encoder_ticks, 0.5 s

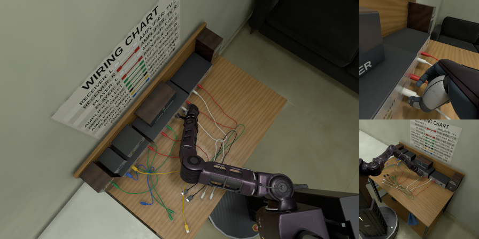R joints 91 16 132 92 -20 -5 -30, 330 -601 57, 35 -36 -87, -71 -70 0, 13, tips 13 22 104, 13 57 105, 5 37 56, -9 34 50, -18 34 45. Torso joints 642. Base. Camera 410 -252 1240, -3 -24 -97, -99 14 0
3089,2230,3547,3098,1818,1997,1708,13,13,22,104,13,57,105,5,37,56,-9,34,50,-18,34,45,642,0,0,2048

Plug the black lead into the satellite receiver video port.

3136,2199,3517,3197,1808,1944,1698,13,13,21,104,12,58,105,5,37,61,-9,34,54,-18,33,48,642,0,0,2048
